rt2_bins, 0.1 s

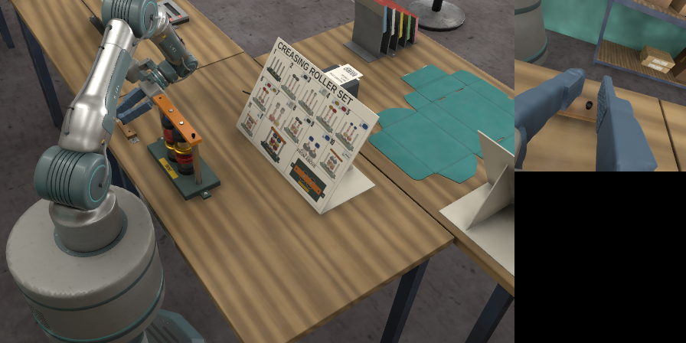R 334 333 53, -89 18 -41, 20 98 0, 22. Base. Camera -264 -873 1111, 49 50 -71, 71 -70 0

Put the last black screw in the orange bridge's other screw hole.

0 128 128 125 128 128 128 194 128 128 128
